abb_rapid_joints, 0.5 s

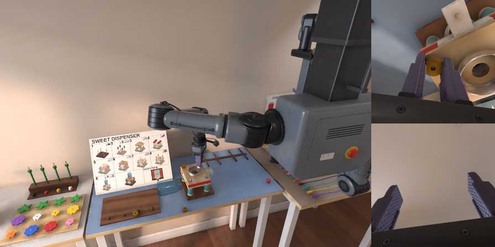R joints -10 6 1 138 -2 -20 -23, 513 -245 413, 95 6 30, 10 87 -49, 94. L joints 100 66 -118 121 -72 -6 -161, 375 337 125, 0 0 -100, -82 57 0, 24. Torso joints 446. Base. Camera -555 608 845, 88 -19 -44, -22 -98 -2
T_ROB_R: MoveAbsJ [-9.8,6.1,1.0,138.2,-1.9,-20.4,-23.2], vmax, fine, tool0;
T_ROB_R: g_MoveTo 94.0;
T_ROB_L: MoveAbsJ [100.2,66.0,-118.1,121.4,-71.7,-6.2,-161.4], vmax, fine, tool0;
T_ROB_L: g_MoveTo 23.8;
Set_torso [445.7];
Set_base [0.0,0.0,0.0];

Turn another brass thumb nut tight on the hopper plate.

T_ROB_L: MoveAbsJ [101.4,65.7,-119.7,121.4,-71.0,-6.0,-161.9], vmax, fine, tool0;
T_ROB_L: g_MoveTo 38.8;
Set_base [-0.1,0.0,0.0];
